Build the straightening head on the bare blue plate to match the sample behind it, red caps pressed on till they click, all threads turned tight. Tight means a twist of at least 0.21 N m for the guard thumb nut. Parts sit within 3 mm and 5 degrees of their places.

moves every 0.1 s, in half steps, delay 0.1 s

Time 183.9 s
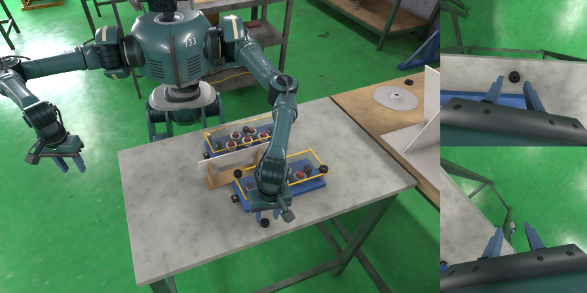C546 R384670391500600500400500503045e333615447 L529690360500600500401500483042e545630433

hold
L500500500
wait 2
L498514502
L496528502
L496534502
L498530500500500500479
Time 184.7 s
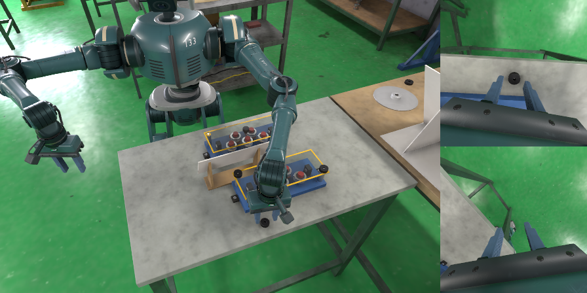C546 R384670391500600500400500503045e333615447 L528694360500600500401500483042e545632433

L500520500
hold
hold
L500500500500500500493
hold
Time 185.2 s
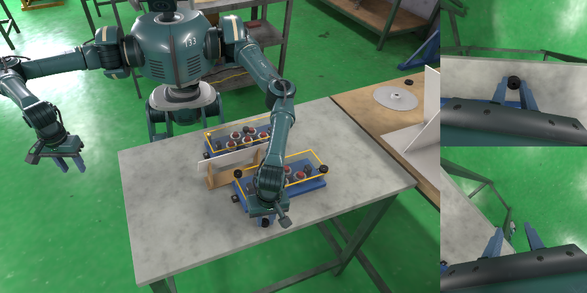C546 R384670391500600500400500503045e333615447 L528697360500600500401500483025e544633433

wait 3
L500472500
L500438500
L500406498
L498392500
L496386506500496500500
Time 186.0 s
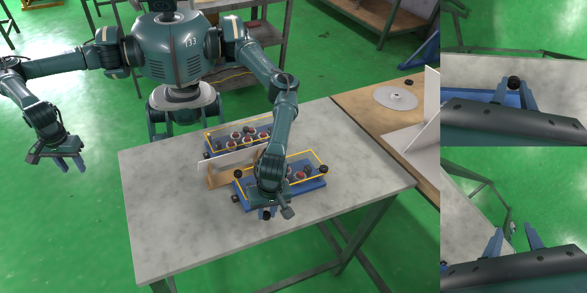C546 R384670391500600500400500503045e333615447 L528683360500600500401500483025e546628433

L490390518502492500500
L479404540502484500500
L463426565500478500500
L453454585500470500500
L448478597500464500500
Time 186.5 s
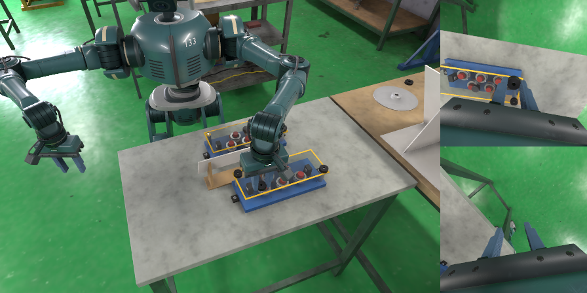C546 R384670391500600500400500503045e333615447 L523659370500600499404500471025e552616437

L444494603502462502500
L444500603502462502500e539498531
L444500601502462502500
L442498601500462500500
L442498603500462500500
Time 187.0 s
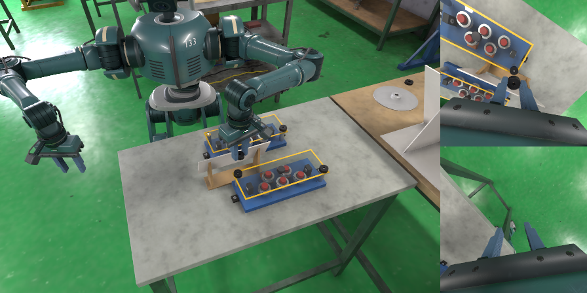C546 R384670391500600500400500503045e333616447 L508657399500600499421500438025e565615447

L444498603502462502500
L442500603502462502500
L442500601502462502500e496486498
L442500601500462502500e492482494
L444506601500462502500e484482488
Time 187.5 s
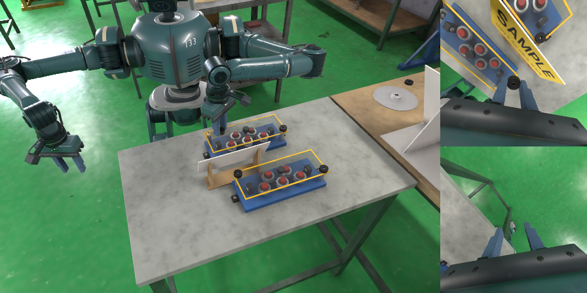C546 R384669391500600500400500503045e333615447 L494657425500600499446500416025e565612447

L446524597502464502500
L451546585502470502500
L469572553502482500500
L486582522502492500500
L498562504
